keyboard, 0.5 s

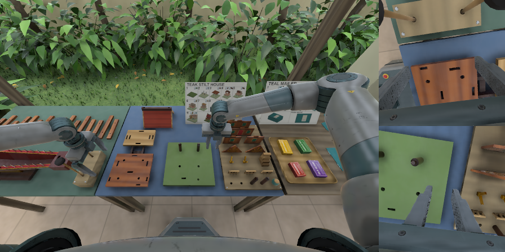R 123 637 390, 0 100 1, 100 0 -1, 38. L -460 651 312, 0 100 0, 0 0 100, 128. Base. Head 0 50. Camera 1550, 0 77 64, 100 0 0

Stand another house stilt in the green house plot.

R> d100 s71 z3
